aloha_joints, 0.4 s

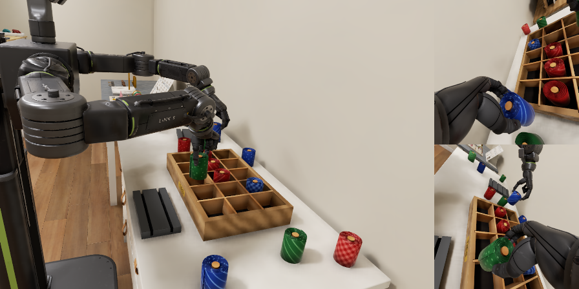R joints 74 84 -75 112 106 -57 -29, 455 -316 154, 0 1 -100, 61 79 1, 46, tips 13 9 105, 21 68 105, 5 68 105, -9 36 47, -18 35 42. L joints 89 18 -89 77 78 -55 18, 608 -36 155, -1 0 -100, -71 70 1, 46, tips 12 -10 104, 20 -69 105, 5 -68 105, -9 -35 47, -18 -35 43. Torso joints 720. Base. Camera 206 -1014 488, 36 86 -36, 93 -36 9
[1.551, 0.313, -1.560, 1.344, 1.368, -0.955, 0.316, 0.56, 0.012, -0.010, 0.104, 0.020, -0.069, 0.105, 0.005, -0.068, 0.105, -0.009, -0.035, 0.047, -0.018, -0.035, 0.043, 1.295, 1.462, -1.303, 1.958, 1.844, -0.987, -0.509, 0.57, 0.013, 0.009, 0.105, 0.021, 0.068, 0.105, 0.005, 0.068, 0.105, -0.009, 0.036, 0.047, -0.018, 0.035, 0.042, 0.720, 0.000, 0.000, 0.000]

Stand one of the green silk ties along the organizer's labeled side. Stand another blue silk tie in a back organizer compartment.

[1.500, 0.053, -1.565, 1.035, 1.349, -0.904, 0.266, 0.38, 0.014, -0.038, 0.098, 0.019, -0.055, 0.103, 0.005, -0.052, 0.101, -0.009, -0.035, 0.047, -0.018, -0.034, 0.044, 1.242, 1.475, -1.326, 1.862, 1.825, -0.914, -0.533, 0.39, 0.015, 0.038, 0.099, 0.019, 0.053, 0.103, 0.005, 0.054, 0.102, -0.009, 0.036, 0.047, -0.018, 0.035, 0.042, 0.724, 0.000, 0.000, 0.000]
